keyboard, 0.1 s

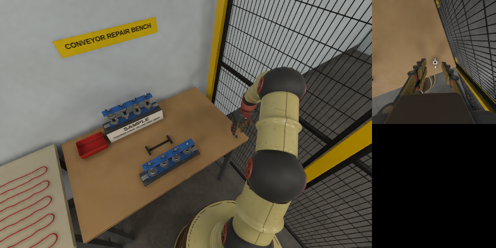R 326 870 633, -1 100 0, 98 1 21, 44. Base. Camera 938, 0 79 62, 100 0 0

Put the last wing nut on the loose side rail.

> d1 f4 s1
